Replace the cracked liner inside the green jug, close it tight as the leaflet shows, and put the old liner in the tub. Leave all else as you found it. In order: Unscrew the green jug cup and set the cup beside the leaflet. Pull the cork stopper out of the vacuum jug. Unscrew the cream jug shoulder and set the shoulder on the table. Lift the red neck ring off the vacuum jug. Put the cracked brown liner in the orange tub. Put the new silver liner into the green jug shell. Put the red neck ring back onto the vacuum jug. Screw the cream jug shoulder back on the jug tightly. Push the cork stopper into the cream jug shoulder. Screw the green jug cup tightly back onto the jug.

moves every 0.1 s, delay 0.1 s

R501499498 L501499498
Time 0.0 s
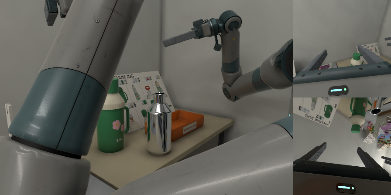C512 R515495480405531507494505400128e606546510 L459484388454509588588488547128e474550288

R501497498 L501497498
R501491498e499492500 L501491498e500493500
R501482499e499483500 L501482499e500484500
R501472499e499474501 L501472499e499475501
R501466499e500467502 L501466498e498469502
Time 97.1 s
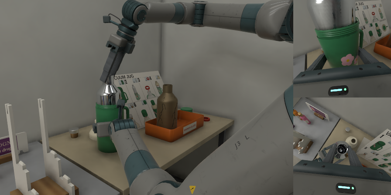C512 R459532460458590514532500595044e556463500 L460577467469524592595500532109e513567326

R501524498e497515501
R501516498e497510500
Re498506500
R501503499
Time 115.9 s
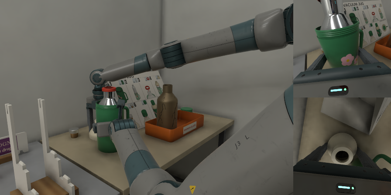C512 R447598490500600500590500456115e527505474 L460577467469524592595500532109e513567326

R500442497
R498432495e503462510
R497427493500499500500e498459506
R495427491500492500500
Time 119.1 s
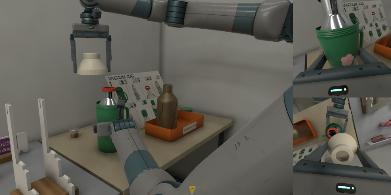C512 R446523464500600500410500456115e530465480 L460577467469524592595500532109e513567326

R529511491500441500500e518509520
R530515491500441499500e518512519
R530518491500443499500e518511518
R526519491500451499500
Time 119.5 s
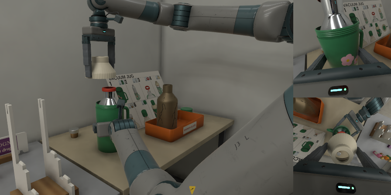C512 R455526461499600501456500410115e537468487 L460577467469524592595500532109e513567326

R520517492500463499500
R512511493500477499500
R506506496
hold
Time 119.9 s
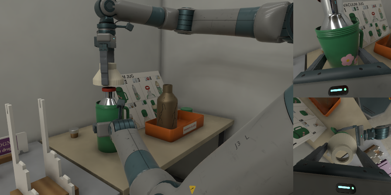C512 R462532459500600500501500400115e541471491 L460577467469524592595500532109e513567326

hold
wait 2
R501498499500499500500
R501500499
R500508499
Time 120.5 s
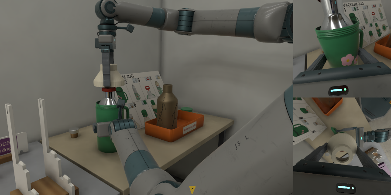C512 R462533459500600500505500400115e541472491 L460577467469524592595500532109e513567326

R500518499499500500500
R499532499
R500541499
R501540499500500501500
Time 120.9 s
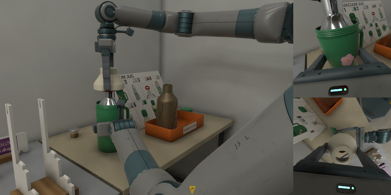C512 R462538459500600500505500400115e541475491 L460577467469524592595500532109e513567326

R501534498
R501524498e498512499
R501517498e498507498
R500509499
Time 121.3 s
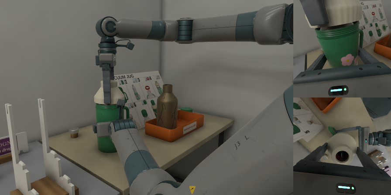C512 R462550459500600499505499400115e541481492 L460577467469524592595500532109e513567326

hold
hold
R501499498
hold
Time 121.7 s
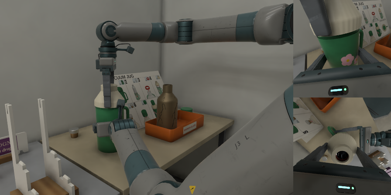C512 R462552459500600500505500400115e541481492 L460577467469524592595500532109e513567326

hold
R501499498500512500500
R501499498500526500500
R501499498500544500500
R501499498499557500500e498502499
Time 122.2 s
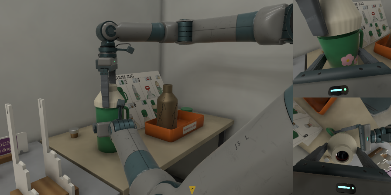C512 R462552459500600500490500401115e541482492 L460577467469524592595500532109e513567326

R501499498499566500500
R501499498499570500500
R501499498499571500500e497500498 Le497498502
R501499498499571500500
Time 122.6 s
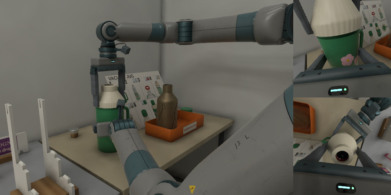C512 R462552459500600500428500431115e541482492 L460577467469524592595500532109e513567326

R500499498499571500500
R500499498499572500500e497501499
R500499498499572500500
R500499498499572500500
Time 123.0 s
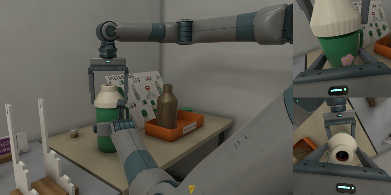C512 R462553459500600500400500502115e541482492 L460577467469524592595500532109e513567326

R500499498499572500500e497500499
R500500498499572500500
R500500498499572500500
R500500498499571500500e497501499
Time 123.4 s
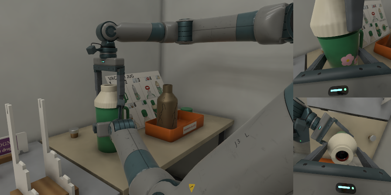C512 R462553459500600500431500573115e541481492 L460577467469524592595500532109e513566326

R500500498499571500500
R500500498499571500500
R500500498499572500500e498501499
R500500498499572500500
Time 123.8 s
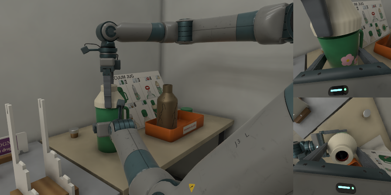C512 R462553459500600500502500600115e541481492 L460577467469524592595500532109e513566326

R500500498499572500500
R500500498499572500500e498500499 Le499499502
R500500498499572500500
R500500498499571500500
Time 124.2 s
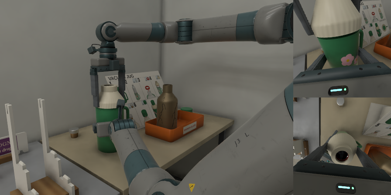C512 R462553459500600500573500569115e541481492 L460577467469524592595500532109e513566326

R500500498499571500500e499501499 Le499500502
R500500498499571500500
R500500498500572500500
R500500498500570500500e500502499
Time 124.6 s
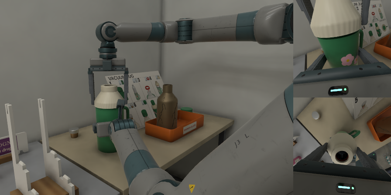C512 R462553459500600500600500497115e541481492 L460577467469524592595500532109e513566326

R500500498500562500500
R501500498500550500500
R501500498500533500500
hold
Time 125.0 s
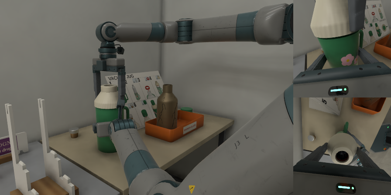C512 R462553459500600500578500437115e541481492 L460577467469524592595500532109e513567326

hold
hold
hold
hold
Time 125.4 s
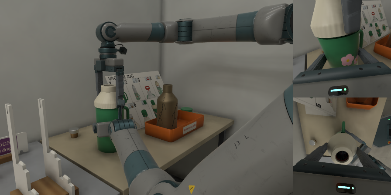C512 R462553459500600500571500429115e541481492 L460577467469524592595500532109e513567326

R501499499500500500500
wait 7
R501499499500500500513
hold
R500500498500498500500
R500500498500485500500
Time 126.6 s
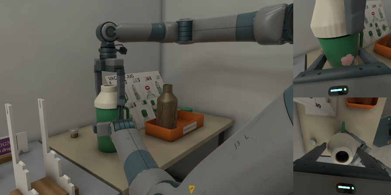C512 R462553459500600500571500429128e541481492 L460577467469524592595500532109e513567326

R500500498500469500500
R501499499500451501500
R501499499500439501500e499502500
R501499499500432501500
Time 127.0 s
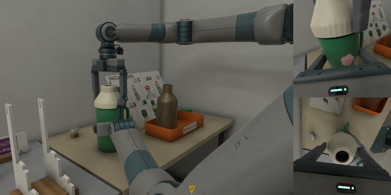C512 R462553459500600500587500450128e541482492 L460577467469524592595500532109e513567326

R501499499500430500500
R501499499501429500500e496500498
R501499499501428500500
R501499498501428500500
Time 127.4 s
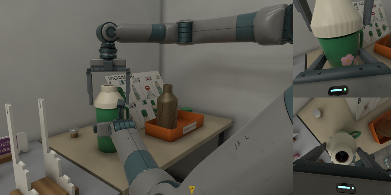C512 R462553459500600499597500523128e541482492 L460577467469524592595500532109e513567326

R501499498500428500500e497500498
R501499499500428500500
R500499499500428500500
R500499499500428500500
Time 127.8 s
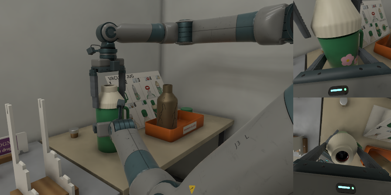C512 R462553459500600499552501585128e541482492 L460577467469524592595500532109e513567326

R501499499500428501500e498501499
R501498499500428501500
R501498499500428501500
R501499499501428501500e496500498
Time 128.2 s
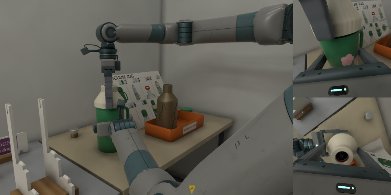C512 R462553459500600499476501597128e541482492 L460577467469524592595500532109e513567326

R501499499501429500500
R500499498501437500500
R501499498500448500500
R501499499500466500500
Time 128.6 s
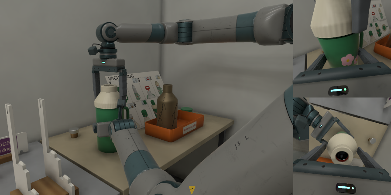C512 R462553459500600500415500552128e541482492 L460577467469524592595500532109e513567326

R501499499500481501500
hold
hold
hold
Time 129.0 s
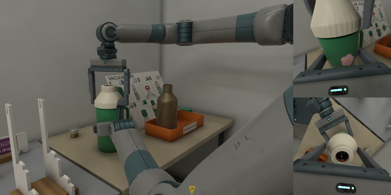C512 R462554459500600499403500525128e541483492 L460577467469524592595500532109e513567326

hold
R500498499500501500460
R500498499500501500460
R500499499500500500460
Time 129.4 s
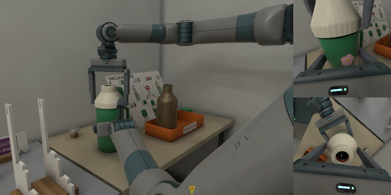C512 R462553459500600499403500524116e541483492 L460577467469524592595500532109e513567326

R501499499500502500490
R501499499500512500490
R501499499500526500490e497497499
R501499499500544499500
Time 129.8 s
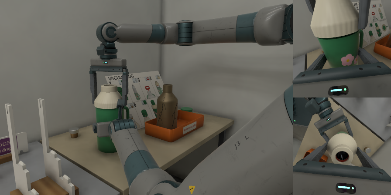C512 R462553459500600499405500530116e541483492 L460577467469524592595500532109e513567326

R501499499500558499500
R501499498500568499500
R501499498500572499500e497501498
R501499498500573499500
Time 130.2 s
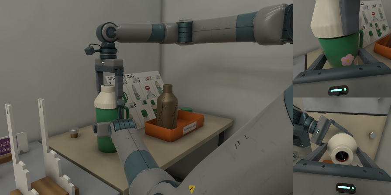C512 R462554459499600500440500580116e541482492 L460577467469524592595500532109e513567326

R501499498499573499500
R501499498499573499500e497500498
R501499498499574500500
R501499498499574500500
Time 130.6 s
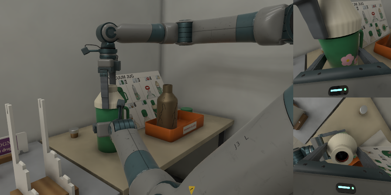C512 R462554459500600500516500599116e541482492 L460577467469524592595500532109e513567326

R501499498499574500500e497502498
R501499498499574500500
R501499498499574500500e498500499
R501499497499574500500
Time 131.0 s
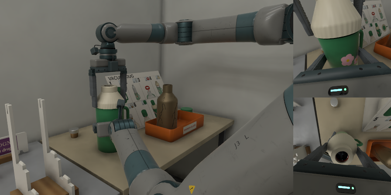C512 R462554459500600501583500556116e541482492 L460577467469524592595500532109e513567326

R501499497499573500500
R500499497499573501500e499501500
R500499497499572501500
R500499497499564501500
